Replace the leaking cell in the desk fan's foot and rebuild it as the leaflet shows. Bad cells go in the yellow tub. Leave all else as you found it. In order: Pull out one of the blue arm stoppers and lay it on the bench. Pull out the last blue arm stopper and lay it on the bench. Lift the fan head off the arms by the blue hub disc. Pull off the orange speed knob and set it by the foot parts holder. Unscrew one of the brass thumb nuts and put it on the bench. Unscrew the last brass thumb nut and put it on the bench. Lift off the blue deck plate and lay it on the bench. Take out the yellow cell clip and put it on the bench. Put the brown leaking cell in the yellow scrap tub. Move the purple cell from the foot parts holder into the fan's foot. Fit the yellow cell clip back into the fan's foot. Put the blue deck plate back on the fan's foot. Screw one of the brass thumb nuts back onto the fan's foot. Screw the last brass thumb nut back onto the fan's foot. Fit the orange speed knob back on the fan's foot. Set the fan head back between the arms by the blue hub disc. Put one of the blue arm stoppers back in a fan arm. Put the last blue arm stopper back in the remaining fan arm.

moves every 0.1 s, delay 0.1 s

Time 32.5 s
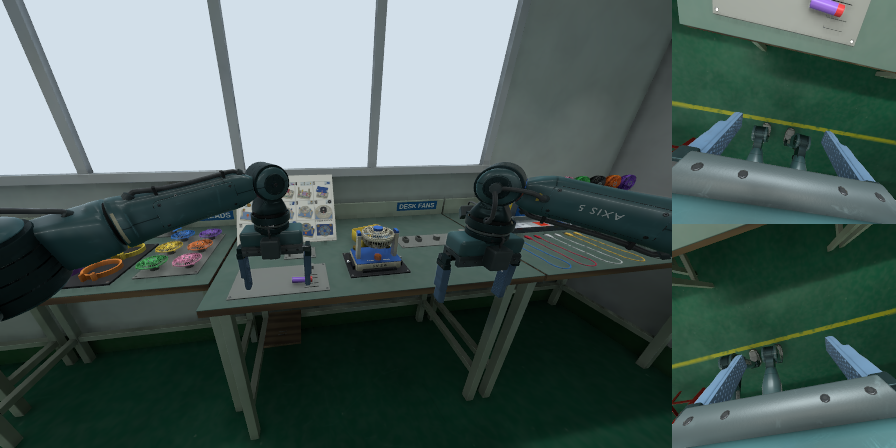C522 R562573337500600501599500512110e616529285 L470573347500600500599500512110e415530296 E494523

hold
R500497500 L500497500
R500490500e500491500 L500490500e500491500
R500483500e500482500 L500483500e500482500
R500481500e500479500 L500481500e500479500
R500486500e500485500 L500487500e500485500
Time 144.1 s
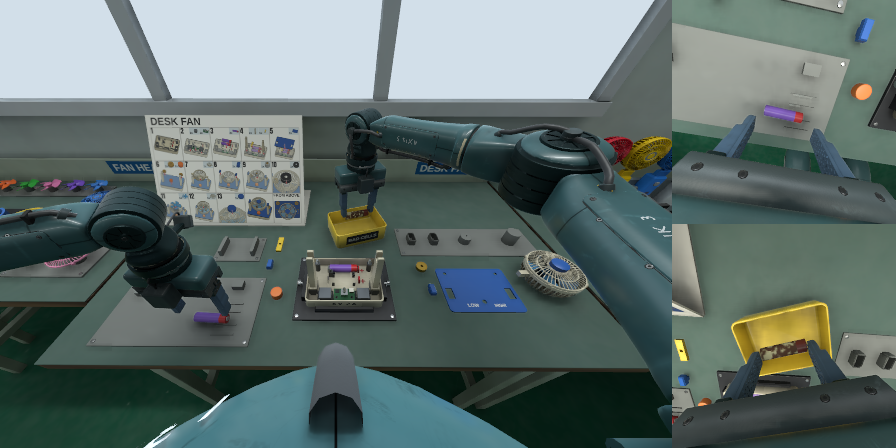C542 R512594366499600500595501530063e564533312 L439598301500600500600500495076e372539267 E500542

R500526501 L498518501
R500520501 L499514500
R501514500 L500509500
R500510500 L500505500
R500507500 L500502500
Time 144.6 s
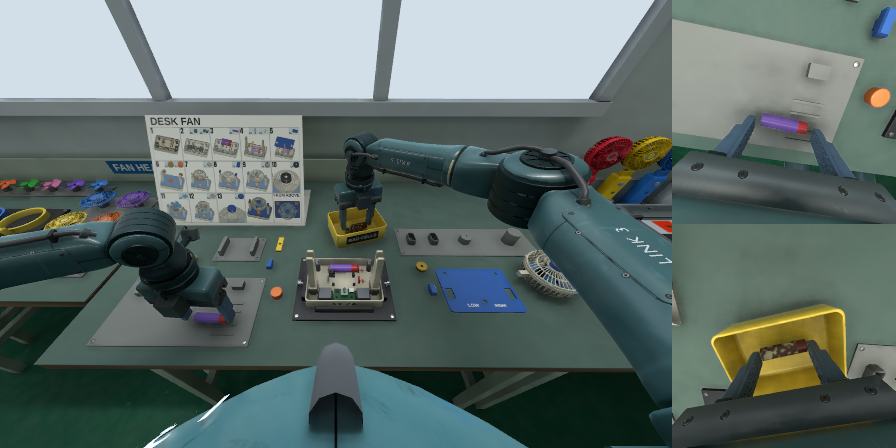C542 R512605367500600500595500530063e563539312 L439605301500600500600500495076e372542266 E500542

R500503500
L500500500500500500476
hold
hold
hold
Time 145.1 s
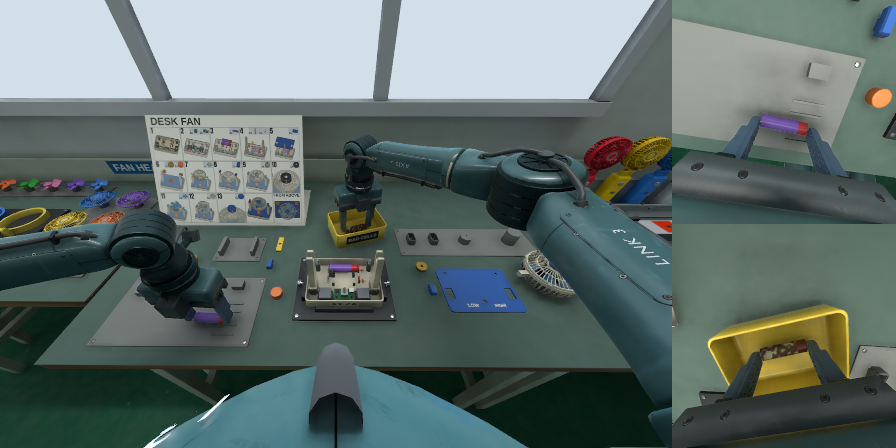C542 R512606367500600500595500530063e563540312 L438606301500600500600500495064e372542266 E500542

hold
hold
R500501500500501500511
hold
R500501500500500500500
hold
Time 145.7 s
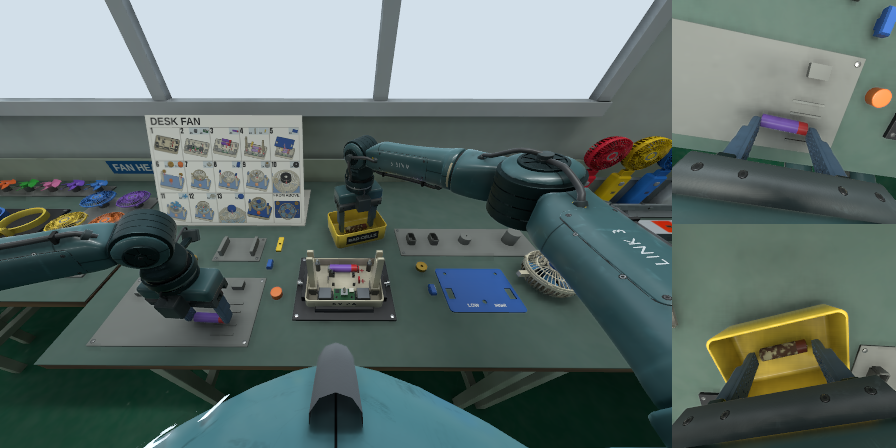C542 R512607367500600500596500530074e563540312 L438606301500600500600500495063e372542266 E500542

R500495500
R500488500
R500475500 L500496500
R500461500 L500489500
R500461499500504500535 L501476501e500489501
R502476498500511500500 L503462501
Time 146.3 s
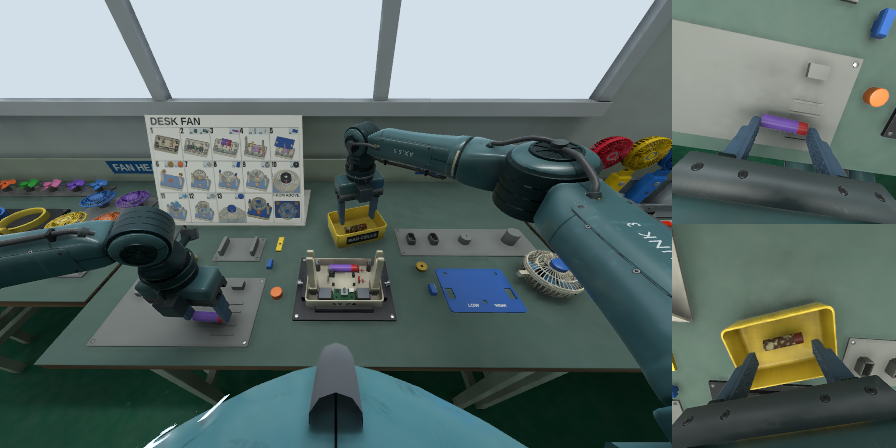C542 R512597367500600500596500530074e564535312 L438604301500600500600500495063e372542266 E500542

R505492497500516500500 L506454502
R508497495500519500500 L511450504500499500500
R512497492500519500500 L517452506
R515498489500519500500 L525454508e519478529
R519499487500518500500e525493494 L532462511499499500500e525476534
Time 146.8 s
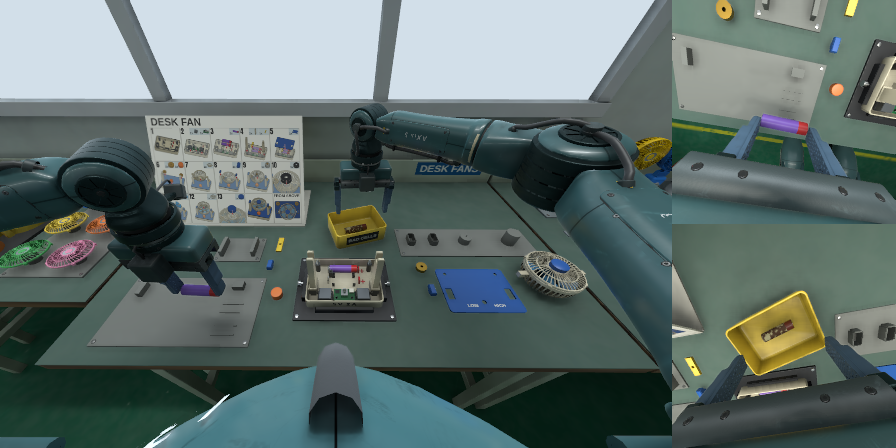C542 R515590364500600500600500502109e569531311 L443581303501600500600499496063e374534272 E500542

R523499484500518499500 L539469513
R527499481500519499500 L544478515500499500500
R530501479500519500500 L548486516
R534502477500519500500 L551492517
R537503474500518500500 L550498516
